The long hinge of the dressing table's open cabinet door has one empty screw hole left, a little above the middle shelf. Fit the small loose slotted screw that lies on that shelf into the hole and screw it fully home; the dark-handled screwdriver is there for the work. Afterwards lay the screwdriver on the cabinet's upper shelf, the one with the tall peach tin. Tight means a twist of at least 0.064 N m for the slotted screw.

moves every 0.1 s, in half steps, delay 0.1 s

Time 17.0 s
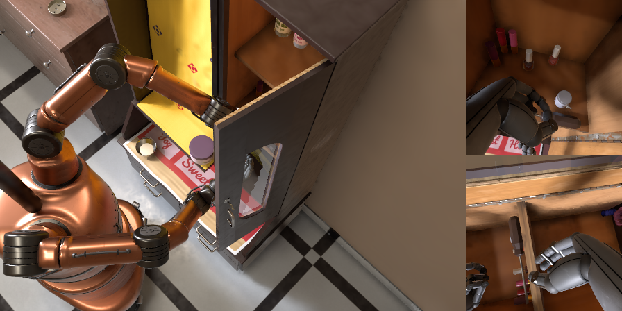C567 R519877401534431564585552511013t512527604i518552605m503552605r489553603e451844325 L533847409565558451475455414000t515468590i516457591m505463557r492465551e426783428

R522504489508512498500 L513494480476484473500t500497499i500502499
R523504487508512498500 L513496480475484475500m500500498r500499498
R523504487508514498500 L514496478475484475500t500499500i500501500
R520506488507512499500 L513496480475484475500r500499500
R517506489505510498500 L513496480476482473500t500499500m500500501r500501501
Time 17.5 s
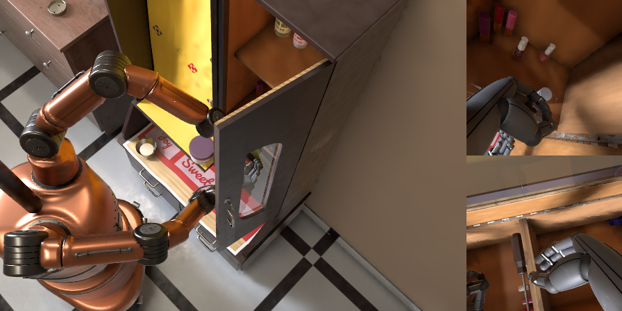C567 R526878397539425553587549504013t512527604i518552605m503552605r489553603e449852329 L538845403584527453475441423000t514467590i516457591m506463555r492464549e428782421

R515504490505510498500 L515494481476482473500
R514502491505508498500 L517494477474484472500r500501501
R511502492503506499500 L512494482478488477500i500502499m500500501
hold
L501498498
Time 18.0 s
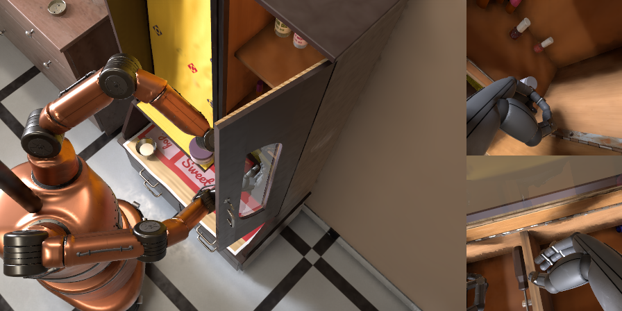C567 R529879394542423548588548500013t512527604i518552605m503552605r489553603e448856331 L542843398592500462471433432000t514467590i516457591m506463556r492465550e432788424

L499498502500498500500
R500498500
hold
L498500499504502502500
L494504499516506509500t501501500i500498500m500500502r500500502
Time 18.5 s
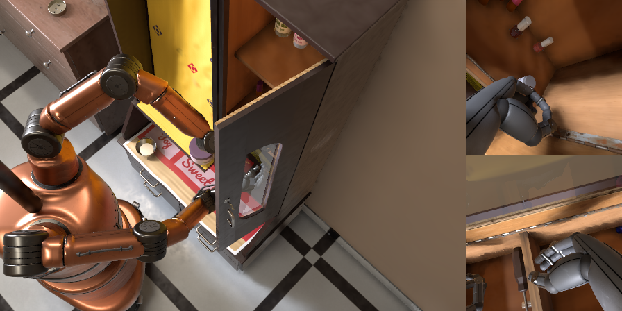C567 R529879394542423548588548500013t512527604i518552605m503552605r489553603e448856331 L542843398593498463472432432000t514467590i516458591m506463557r492465550e433788424

L490506501527512512500t500505501i499492501m500500504r500501504
R498500499 L489506499533514515500t500507501i499490501m500500504r500501505
L488508501532514517500m500500504
L489508499532514517500t500504500i499495500
L489508499533512515500
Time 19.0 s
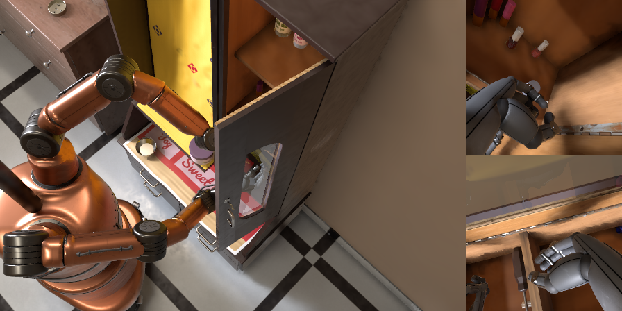C567 R529879394542423548588548500013t512527604i518552605m503552605r489553603e448856331 L540845398588518456471446421004t514473591i515449592m506464561r492467555e431785420

L489506499533512515500
L489506499532514517500
L489504499532514517500
L492504498533514515500
L494506499533514515500
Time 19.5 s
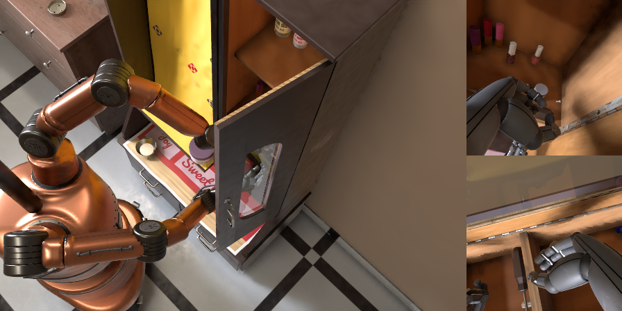C567 R529879394542423548588548500013t512527604i518552605m503552605r489553603e448856331 L536848398577544454467466412007t515475591i515446592m506464562r492466556e429781414

L496508500533516515500
L505506503531518514500
L516506504526522514500
L526506507525526513500
L533506511523528512500
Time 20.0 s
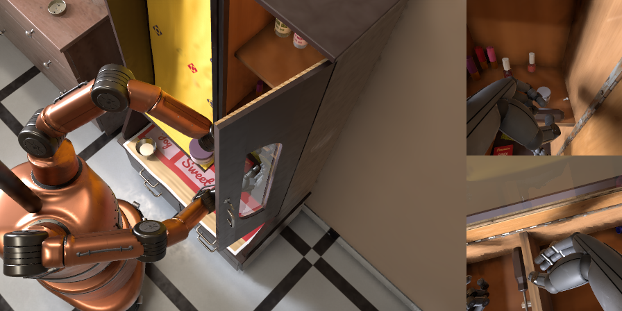C567 R529879394542423548588548500013t512527604i518552605m503552605r489553603e448856331 L538851398561567458454488412007t515475591i515446592m506464562r492466556e431783412

L536506513521530511500
L539508512521532511500
L542508511521532511500
L543508512521532511500
L543512512521532511500
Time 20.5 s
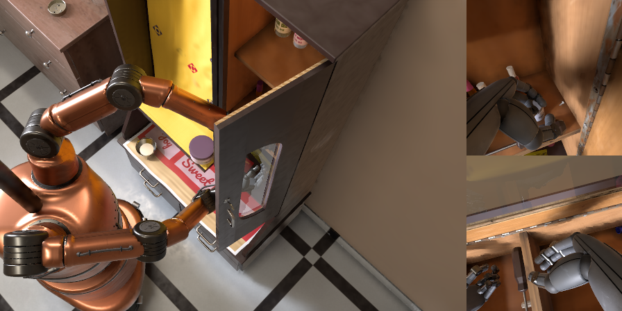C567 R529879394542423548588548500013t512527604i518552605m503552605r489553603e448856331 L546853401543580458434496425007t515475591i515446592m506464562r492466556e437793418

L542516511519530510500
L536518508516524509500
L530520507512520507500
L524524506509512505500
L518526505
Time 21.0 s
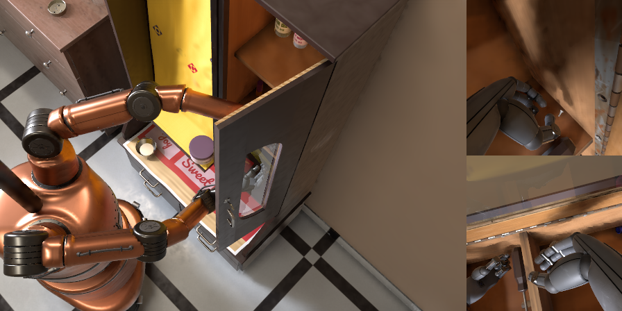C567 R529879394542423548588548500013t512527604i518552605m503552605r489553603e448856331 L556858403525589462418499443007t515475591i515446592m506464562r492466556e447814418

L509516500
L503502499501500498500
hold
hold
hold
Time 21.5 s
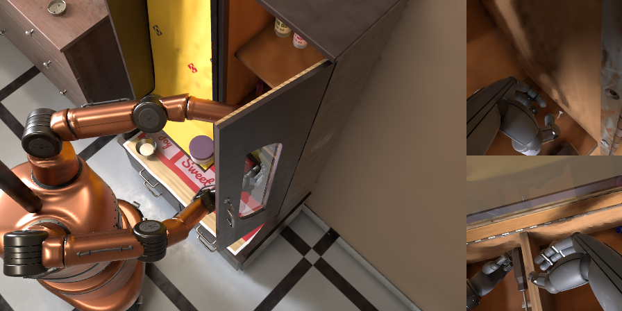C567 R529879394542423548588548500013t512527604i518552605m503552605r489553603e448856331 L559862404524590464416500445007t515475591i515446592m506464562r492466556e449821414

L509510496503502495500
L516522491505504491500
L514526491504502493500
L507522495
L503520499501500498500
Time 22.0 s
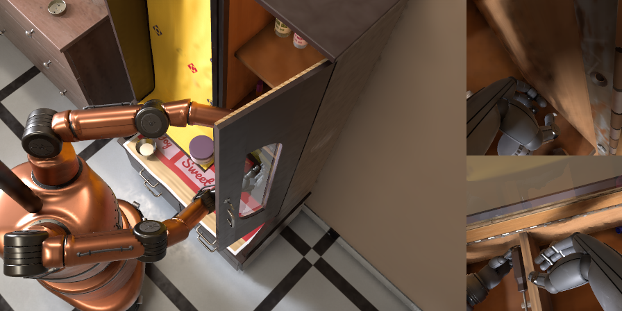C567 R529879394542423548588548500013t512527604i518552605m503552605r489553603e448856331 L562867402527590465416505446007t515475591i515446592m506464562r492466556e450826411

L501518498
L500514500
L500510500
L500508500
L498506499
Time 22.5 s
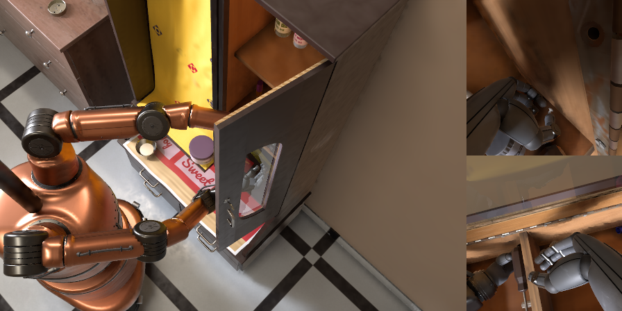C567 R529879394542423548588548500013t512527604i518552605m503552605r489553603e448856331 L562870402528590466416505447007t515475591i515446592m506464562r492466556e450827411

hold
hold
hold
Lt500495500i501505500
hold
Li501505500
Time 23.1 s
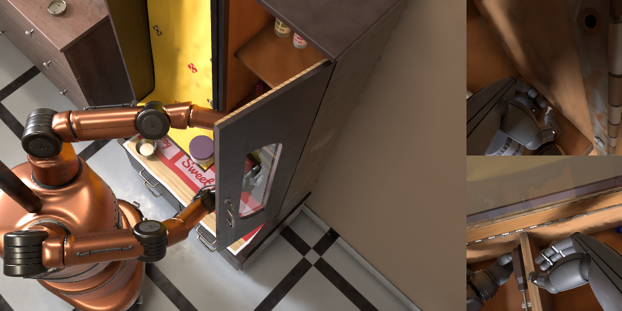C567 R529879394542423548588548500013t512527604i518552605m503552605r489553603e448856331 L562871402528590465416505446002t515472590i515450592m506464562r492466556e450827412

Lt500497500i501505500
Li500505500
Lt499503500i500505500
Lt500501500i500501500
Lt500497499i501503498m500500498r500500498
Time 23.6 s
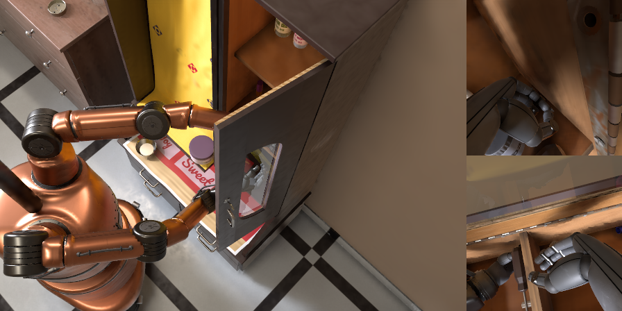C567 R529879394542423548588548500013t512527604i518552605m503552605r489553603e448856331 L562871402528590466416505446000t515470590i516456592m506464562r492466556e450827412

Lt501495498i501503497m500500497
Lt500496498r500500497
Lt500497499i500503499m500500497
Lm500500497r500500498
Lr500500498
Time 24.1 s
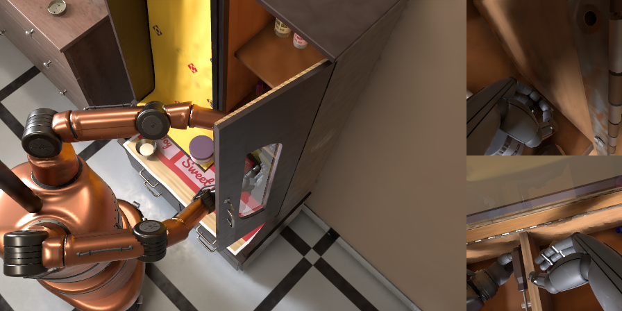C567 R529879394542423548588548500013t512527604i518552605m503552605r489553603e448856331 L562871402528590466416505447000t515468590i516457591m506463559r492466553e450827412

Lt500496498m500500497r500500498
L500498500
L500492500i501504498m500500498r500499498
L500488500
L500482500
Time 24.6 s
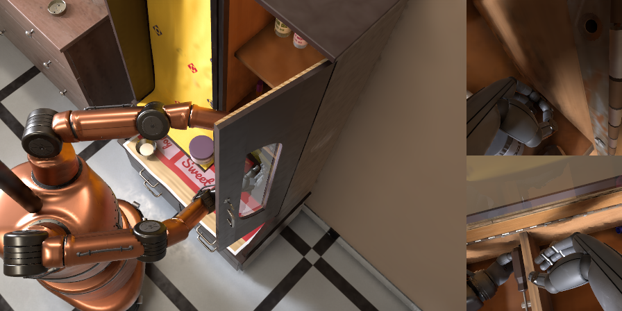C567 R529879394542423548588548500013t512527604i518552605m503552605r489553603e448856331 L562870402528590466416505447000t515468590i516457591m506463555r492466550e450827411

L498484499
L498490499m500499499r500499499
hold
hold
hold
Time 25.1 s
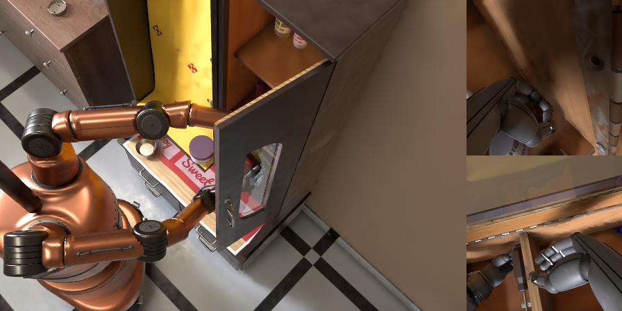C567 R529879394542423548588548500013t512527604i518552605m503552605r489553603e448856331 L562868402528590466416505446000t515468590i516457592m506462554r492465548e450826411

R487490511498494499500 L498476499
R475480521495488497500 L496456503
R469476524493486496500 L483450514505502503500
R469478524495486497500 L467460528511504508500
R468478526494486499500 L455474542518506512500
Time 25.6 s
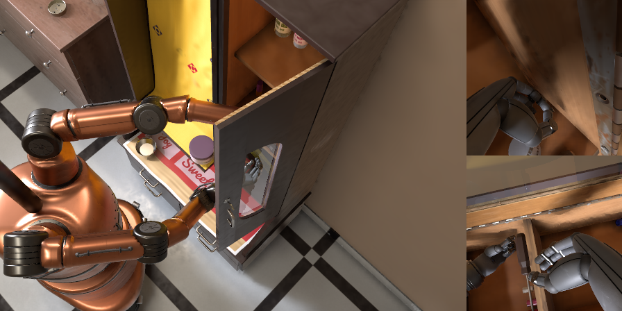C567 R524876398537424554588547505013t512527604i518552605m503552605r489553603e449851329 L560860404526591468415506447000t515468590i516457592m506462554r492464548e449821413

R468476526492484498500 L449490545521508516500
R469476524493484496500 L447500544525508518500
R471478525495486497500 L448502542525508518500
R471480525495486497500 L450506541525510518500e479460518
R474480523495488497500 L453512541525510518500
